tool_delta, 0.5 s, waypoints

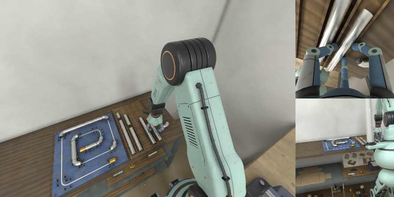R 47 702 415, 0 100 0, 89 0 46, 43, tips 0 -30 146, 25 15 146, -26 15 146. Base. Camera 1528, 0 71 70, 100 0 0

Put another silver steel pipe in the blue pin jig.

R500500502500500499482t500508499i493496499m507496499 B500500500
